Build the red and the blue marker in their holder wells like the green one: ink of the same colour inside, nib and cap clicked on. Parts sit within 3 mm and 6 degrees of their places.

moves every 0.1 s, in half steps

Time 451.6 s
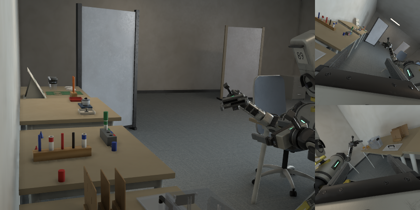C510 R597572668480507402408532521110e669606721 L597569544457507590585468543110e677609479

hold
R500496500 L500496500
R500484500e500484500 L500484500e500484500
R500468500e500468500 L500468500e502468500
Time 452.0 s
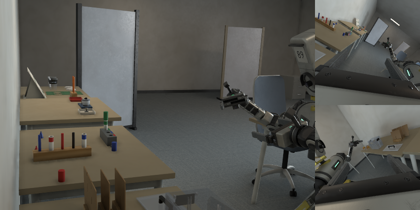C510 R597569668480507402408532521110e669605721 L597567544457507590585468543110e676607479

R500456500e500458500 L500456500e500458500
R500448500e498452501 L500448500e495454497
R500450500e498454501 L500450500e497454497
R500458500e500458500 L500458500e500458500
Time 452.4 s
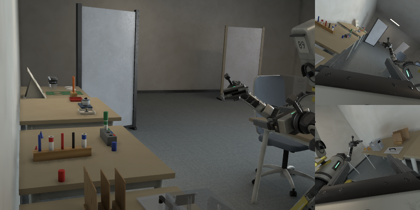C510 R597559668480507402408532521110e668595722 L597556544457507590585468543110e676597478

R500458500e500458500 L500460500e500458500
R500460500e500460500 L500460500e502460500
R500460500e500460500 L500458500e500460500
R500460500e500460500 L500460500e500460500
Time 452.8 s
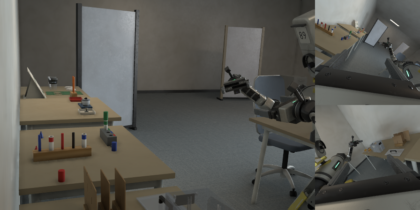C510 R597550668480507402408532521110e668586722 L597547544457507590585468543110e676588478

R500462500e500460500 L500462500e502460500
R500470500e502464499 L500470500e505464503
R500484500e505476497 L500484500e507478506
hold
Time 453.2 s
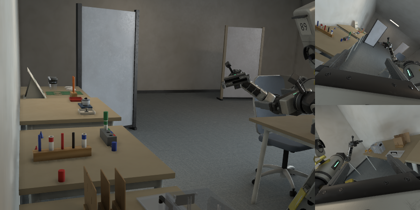C510 R597545668480507402408532521110e669578721 L597542544457507590585468543110e677581479

hold
hold
hold
hold
B502500498
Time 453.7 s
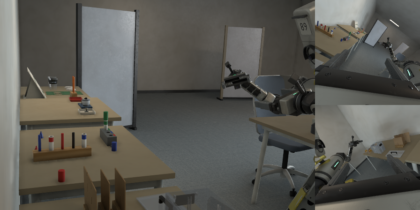C510 R597545668480507402408532521110e669578721 L597542544457507590585468543110e677581479

B506500491
B511500482
B516500472
R500500502 B522499464
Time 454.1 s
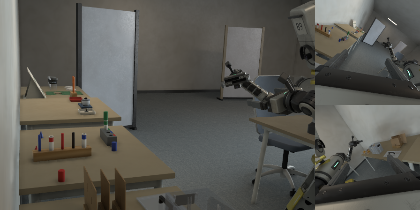C510 R596544673475507403409532525110e671578722 L590542549462507592587468538110e666581480

L498500501 B527499456
B532498449
B536498442
R500500502 L500500502 B540498436
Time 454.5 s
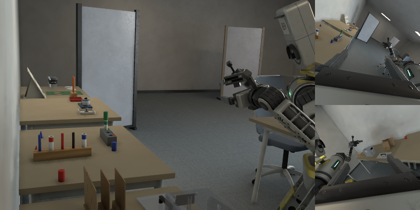C510 R595544688461507408414532539110e677578725 L571542567476507597592468525110e635581486

B543498430
B545497426
R502500500 B547496423
B549496421
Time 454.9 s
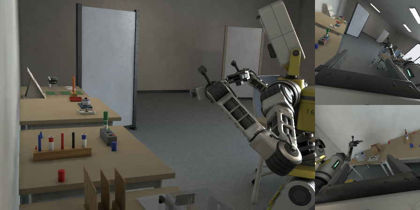C510 R598544709442507419425532557110e686578728 L547542597499507600595468503110e592581504

B550496419
B550496419
B549496420
B548497422
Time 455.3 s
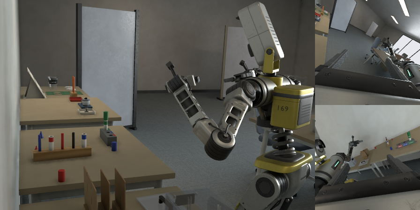C510 R607544732423507436441532574110e697578728 L530542635523507597593468480110e551581534

B546497424
B544497428
B541497433
R500500500 B538498439
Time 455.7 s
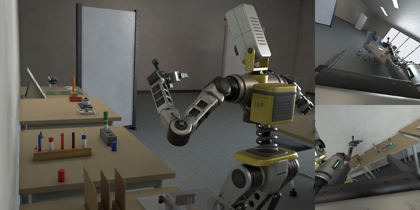C510 R620545750411507454459532585110e706578726 L523542673544507589586468460110e521581569

B534498445
B529499452
B524499459
B520499468
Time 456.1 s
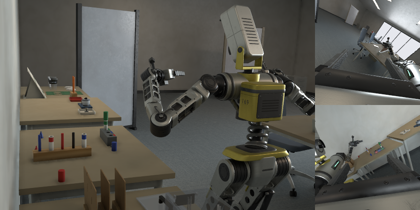C510 R630545760405507468472532590110e712578723 L523542698557507582579468448110e506581597

B515500477
R498500500 B509500486
L499498496
L499498496 B502500503
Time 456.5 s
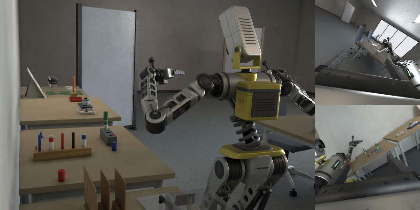C510 R634545763404507473476532592110e714578723 L524542706561507579576468444110e502581606

B505500510
R498500501 B509500518
B513500525
B516501533
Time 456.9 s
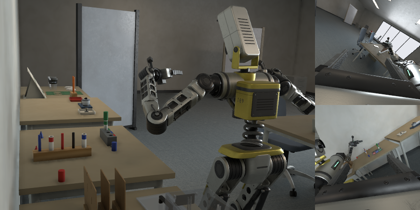C510 R627544767405507468472532590110e709578731 L520542705557507582579468448110e503581604

R498500501 B520501539
L498502500 B523501546
B526501552
L500500500 B529502558
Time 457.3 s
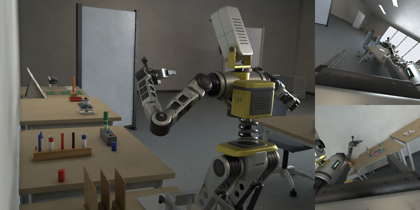C510 R607544777411507455460532586110e694578753 L510542701545507589586468459110e507581598

B531502563
L498500500 B533502567
B535502571
B537502575
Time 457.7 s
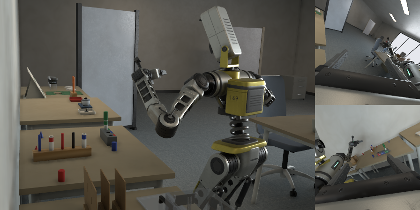C510 R576544787422507438443532576110e665578781 L496542692526507596592468477110e514581592

R498500500 B539503579
B540503581
B540503582
B540503582
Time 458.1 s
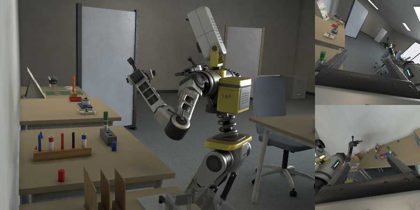C510 R536544790439507421426532559110e625578806 L482542679502507600595468501110e525581586

B541503583
B541503582
R498500500 B540503581
B539503579
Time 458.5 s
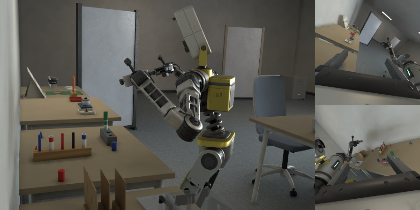C510 R496544784461507408414532539110e578578821 L472542662477507597592468524110e536581583

R500500500500500500500 B538503577
R500500500 B536503574
B534503570
B532502566
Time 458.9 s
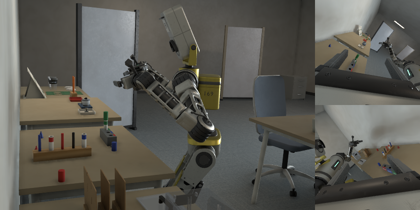C510 R463544769483507402407532518110e534578824 L466542645455507589584468544110e547581582

B530501561
B528501555
R501500502 B525501549
B521501543
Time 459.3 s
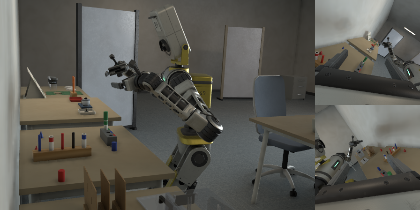C510 R440544753500507400405532502110e501578819 L465542632441507580575468558110e555581583

B517501537
L501500502 B514501530
B511500522
B508500515
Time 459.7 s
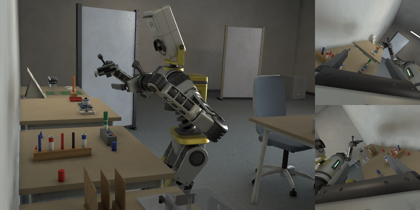C510 R429544742510507401406532493110e483578814 L465542624433507574569468565110e560581585

R501500502 L500500502 B504500507
hold
hold
hold
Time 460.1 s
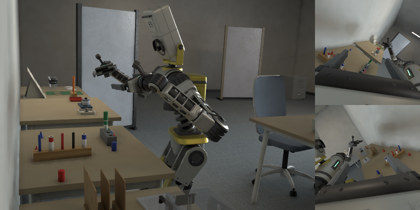C510 R428544741511507401406532492110e481578814 L465542624433507573568468566110e560581585

hold
L483516494498500500460
L463534489498500500460
L444550483496500499460
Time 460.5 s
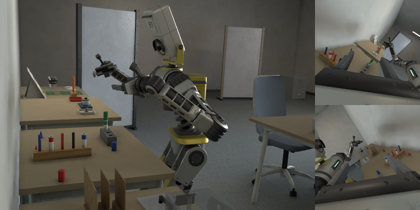C510 R428544741511507401406532492110e481578814 L461545622433508573568469566070e559580584

L431562478494500499467
L426568474495500497500
L426570474495498497500
L426568474494498499500
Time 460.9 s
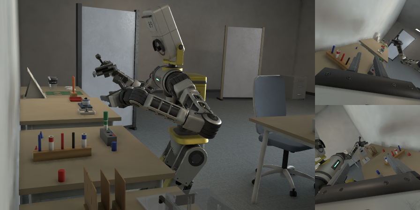C510 R428544741511507401406532492110e481578814 L446560618433512573568470567037e551576578

L425568476494498499500e447468471
L427564477494498499500e442470474
L431560479494500499500e438490483
L430558483491500496500e431518496
